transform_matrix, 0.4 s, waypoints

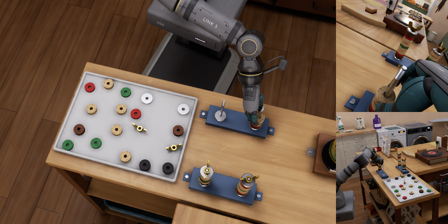R 427 400 79, -4 37 -93, 99 10 0, 17, tips 13 19 105, 13 59 105, 5 37 56. Base. Camera 920 394 1107, -35 -20 -92, -45 89 -2
matrix: -0.099 0.995 -0.035 0.427 0.924 0.105 0.368 0.400 0.370 0.004 -0.929 0.079; gripper: 0.017; thumb: 0.013 0.019 0.105; index: 0.013 0.059 0.105; middle: 0.005 0.037 0.056
base: 0.000 0.000 0.000

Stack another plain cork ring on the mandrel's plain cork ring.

matrix: -0.099 0.994 -0.036 0.427 0.924 0.105 0.368 0.400 0.370 0.003 -0.929 0.071; gripper: 0.022; thumb: 0.013 0.013 0.105; index: 0.013 0.064 0.105
